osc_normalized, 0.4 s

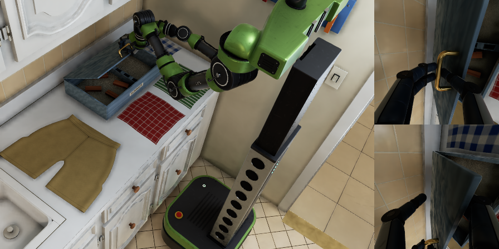R 729 -121 242, 70 21 -68, -65 -20 -73, 40, tips 0 -29 145, 12 28 146, -12 28 146. L 713 40 279, 69 3 -73, -73 -3 -69, 4, tips 0 14 146, 12 -7 146, -12 -7 146. Base. Camera -259 1169 1539, 28 -58 -77, -79 -59 15

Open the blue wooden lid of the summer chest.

[0.007, 0.004, 0.015, 0.000, 0.000, 0.000, 0.37, 0.000, 0.000, 0.000, 0.000, 0.000, 0.000, 0.000, 0.000, 0.000, 0.018, 0.003, 0.011, 0.000, 0.000, 0.000, 0.86, 0.000, 0.093, 0.038, 0.000, -0.020, 0.003, 0.000, -0.021, 0.005, 0.000, 0.000, 0.000]
